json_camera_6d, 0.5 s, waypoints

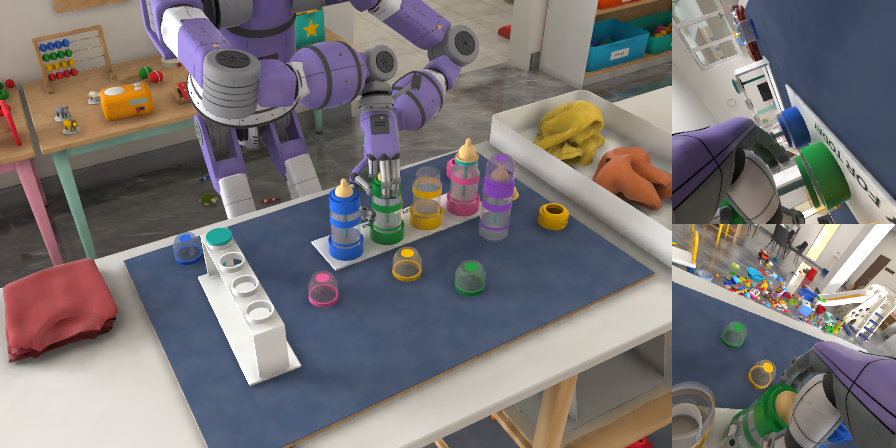R 99 -79 1303, 4 80 59, 4 59 -80, 50, tips 15 13 125, 24 78 125, 7 79 125, -10 42 56. L 97 -29 1348, 46 71 -54, 88 -31 36, 51, tips 14 -14 124, 23 -79 125, 6 -80 125, -10 -43 56. Base. Camera 841, -4 -81 -58
{"right": {"position": [0.099, -0.079, 1.303], "rotation": [0.998, -0.060, 0.009, 0.043, 0.593, -0.804], "gripper": 0.050, "thumb": [0.015, 0.013, 0.125], "index": [0.024, 0.078, 0.125], "middle": [0.007, 0.079, 0.125], "ring": [-0.010, 0.042, 0.056]}, "left": {"position": [0.097, -0.029, 1.348], "rotation": [-0.087, 0.638, 0.765, 0.883, -0.306, 0.356], "gripper": 0.051, "thumb": [0.014, -0.014, 0.124], "index": [0.023, -0.079, 0.125], "middle": [0.006, -0.080, 0.125], "ring": [-0.010, -0.043, 0.056]}, "base": [0.000, 0.000, 0.000]}

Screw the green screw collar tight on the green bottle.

{"right": {"position": [0.099, -0.079, 1.302], "rotation": [0.930, 0.183, -0.318, -0.364, 0.562, -0.743], "gripper": 0.035, "thumb": [0.017, 0.040, 0.119], "index": [0.023, 0.065, 0.123], "middle": [0.006, 0.064, 0.121], "ring": [-0.010, 0.043, 0.056]}, "left": {"position": [0.098, -0.029, 1.348], "rotation": [-0.089, 0.638, 0.765, 0.882, -0.306, 0.358], "gripper": 0.036, "thumb": [0.019, -0.040, 0.119], "index": [0.022, -0.066, 0.123], "middle": [0.006, -0.066, 0.122], "ring": [-0.010, -0.042, 0.057]}, "base": [0.000, 0.000, 0.000]}
